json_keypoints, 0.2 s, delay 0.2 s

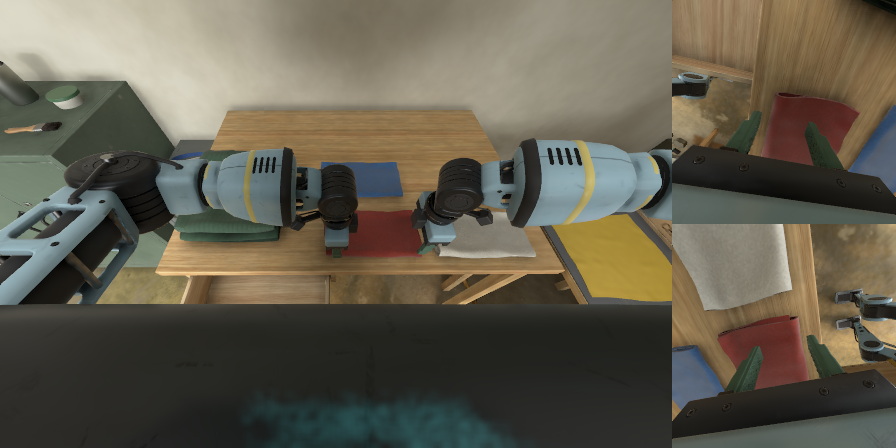R 434 -212 856, 7 0 -100, -100 -1 -7, 62. L 429 -2 845, 6 0 -100, 100 0 6, 62. Base. Head 0 57. Camera 157 0 1352, 54 0 -84, 0 -100 0
{"right": {"points": [425.5, -211.9, 976.1, 475.5, -211.6, 859.5, 393.4, -212.4, 853.3]}, "left": {"points": [421.2, -1.7, 965.0, 469.4, -1.5, 847.7, 387.8, -1.8, 842.7]}, "base": [0.0, 0.0, 0.000], "head": [0.001, 1.001]}

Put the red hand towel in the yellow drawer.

{"right": {"points": [425.3, -211.8, 976.2, 475.3, -211.5, 859.6, 393.2, -212.3, 853.5]}, "left": {"points": [425.3, -4.4, 963.1, 474.0, -3.6, 846.0, 392.5, -4.0, 840.6]}, "base": [0.1, -0.2, 0.000]}
